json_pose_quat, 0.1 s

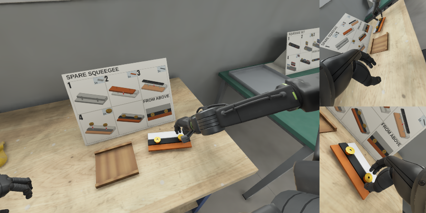R 428 -236 932, -2 -1 -100, 99 12 -2, 34, tips 13 16 105, 20 63 105, 6 63 105, -9 34 53, -18 34 47. L 342 269 1011, 0 0 -100, -57 82 0, 34, tips 12 -16 104, 20 -62 105, 5 -62 105, -8 -34 56, -18 -33 50. Base. Head -20 43. Camera 130 -29 1423, 69 -25 -68, -34 -94 0
{"right": {"position": [0.428, -0.236, 0.932], "rotation": [0.005, -0.664, -0.748, 0.010], "gripper": 0.034, "thumb": [0.013, 0.016, 0.105], "index": [0.020, 0.063, 0.105], "middle": [0.006, 0.063, 0.105], "ring": [-0.009, 0.034, 0.053], "little": [-0.018, 0.034, 0.047]}, "left": {"position": [0.342, 0.269, 1.011], "rotation": [0.001, -0.300, 0.954, 0.000], "gripper": 0.034, "thumb": [0.012, -0.016, 0.104], "index": [0.020, -0.062, 0.105], "middle": [0.005, -0.062, 0.105], "ring": [-0.008, -0.034, 0.056], "little": [-0.018, -0.033, 0.050]}, "base": [0.000, 0.000, 0.000], "head": [-0.352, 0.750]}

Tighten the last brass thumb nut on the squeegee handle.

{"right": {"position": [0.427, -0.237, 0.932], "rotation": [0.005, -0.519, -0.855, 0.012], "ring": [-0.009, 0.034, 0.055], "little": [-0.018, 0.034, 0.048]}, "left": {"thumb": [0.013, -0.016, 0.104], "ring": [-0.008, -0.034, 0.055], "little": [-0.018, -0.033, 0.049]}}
